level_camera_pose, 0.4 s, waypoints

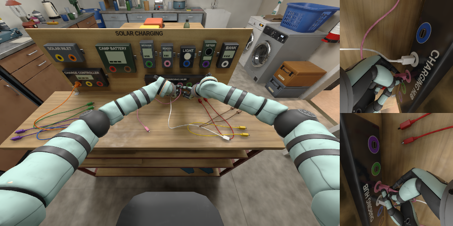R 70 415 526, -70 13 71, 18 98 0, 6, tips 13 26 104, 13 52 106, 6 37 62. L 58 416 548, 60 6 80, 0 -100 7, 0, tips 11 -32 104, 14 -50 105, 5 -38 52. Base. Head 0 42. Camera 503, 0 76 64, 100 0 0
R517604381430513571518598500006t500500500i500500500m500500500 L515604387560506580500400507000t500500500i500500500m500500500 B500500500 E500500

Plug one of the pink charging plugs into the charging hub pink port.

R516604382431513571518598500000t500507500i501493500 L514604387560506580500400508000t505475488i505526487
